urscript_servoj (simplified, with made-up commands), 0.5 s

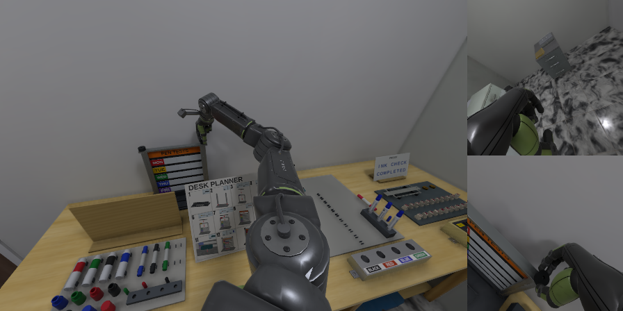R joints 79 77 -58 63 62 -73 25, 480 -683 325, -1 -1 -100, 75 -66 0, 21, tips 14 30 124, 24 65 125, 6 66 125, -10 40 58, -21 39 53. L joints 101 71 -86 77 62 -84 53, 521 565 351, -2 -3 -100, -66 -75 4, 19, tips 17 -23 106, 17 -71 108, 6 -44 74, -10 -40 66, -21 -39 60. Torso joints 469. Base. Head -66 31. Camera 58 -83 680, 34 -78 -52, -92 -40 0
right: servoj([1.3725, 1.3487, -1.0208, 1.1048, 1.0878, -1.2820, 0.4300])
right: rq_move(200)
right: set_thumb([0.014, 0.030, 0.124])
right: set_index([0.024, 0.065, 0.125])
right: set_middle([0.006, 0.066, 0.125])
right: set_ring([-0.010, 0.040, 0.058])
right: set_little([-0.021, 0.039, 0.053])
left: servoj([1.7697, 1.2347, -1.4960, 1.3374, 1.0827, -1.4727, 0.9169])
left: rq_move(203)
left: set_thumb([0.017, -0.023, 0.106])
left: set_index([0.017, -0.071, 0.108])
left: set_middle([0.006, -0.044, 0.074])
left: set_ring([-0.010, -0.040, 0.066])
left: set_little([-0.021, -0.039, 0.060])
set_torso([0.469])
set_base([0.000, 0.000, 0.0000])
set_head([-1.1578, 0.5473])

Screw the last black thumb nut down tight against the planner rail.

right: servoj([1.5070, 1.0818, -1.1199, 0.8879, 0.6392, -1.7138, 1.2758])
right: rq_move(240)
right: set_thumb([0.019, 0.052, 0.117])
right: set_index([0.022, 0.054, 0.122])
right: set_middle([0.006, 0.055, 0.121])
right: set_ring([-0.010, 0.043, 0.056])
right: set_little([-0.021, 0.040, 0.051])
left: servoj([1.7706, 1.2354, -1.4956, 1.3379, 1.0829, -1.4736, 0.9164])
left: set_middle([0.006, -0.044, 0.073])
left: set_ring([-0.010, -0.041, 0.065])
set_base([0.000, 0.000, -0.0002])
set_head([-1.1553, 0.5475])
